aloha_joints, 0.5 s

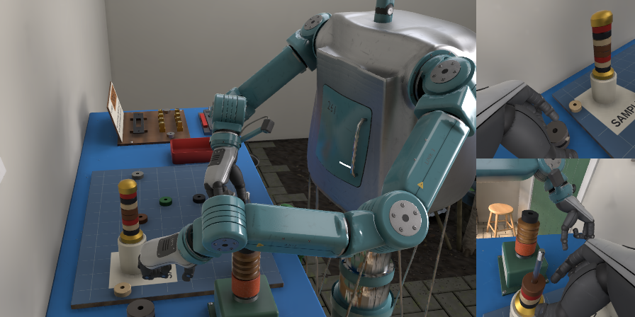R joints 56 9 -60 99 44 -70 47, 439 117 147, -22 36 -91, 85 53 0, 23, tips 15 20 124, 15 71 125, 7 45 63. L joints 53 28 -30 66 70 -69 -6, 603 202 106, -17 -39 -91, -92 40 0, 31, tips 15 -15 124, 15 -78 125, 6 -43 74. Torso joints 356. Base. Camera 784 953 696, -35 -84 -42, -93 38 1
[0.926, 0.496, -0.520, 1.152, 1.224, -1.196, -0.096, 0.32, 0.015, -0.015, 0.124, 0.015, -0.078, 0.125, 0.006, -0.043, 0.074, 0.973, 0.151, -1.049, 1.721, 0.768, -1.224, 0.824, 0.24, 0.015, 0.020, 0.124, 0.015, 0.071, 0.125, 0.007, 0.045, 0.063, 0.356, 0.000, 0.000, 0.000]

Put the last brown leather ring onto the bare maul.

[0.925, 0.496, -0.520, 1.153, 1.224, -1.196, -0.096, 0.33, 0.015, -0.014, 0.124, 0.015, -0.079, 0.125, 0.006, -0.043, 0.074, 0.839, 0.367, -0.944, 1.844, 0.589, -1.229, 1.024, 0.32, 0.015, 0.014, 0.124, 0.015, 0.078, 0.125, 0.006, 0.044, 0.073, 0.356, 0.000, 0.000, 0.000]
